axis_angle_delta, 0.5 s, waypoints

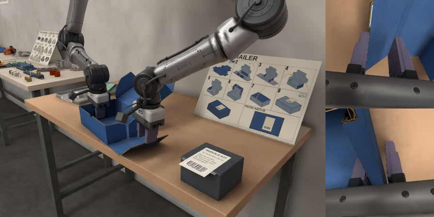R 147 -88 26, -2 -13 -99, -13 -98 13, 19. L 194 273 66, -2 -11 -99, -13 -98 11, 31. Base. Camera 658 810 409, -66 -67 -34, -71 70 0

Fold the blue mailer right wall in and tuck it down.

right position: -0.1 -0.1 -1.1; rotation: -0.91 0.41 0.01 0.8
left position: 0.7 5.6 -4.7; rotation: -0.99 0.12 0.01 5.7; gripper: 1.4
base: 0.0 0.0 0.0
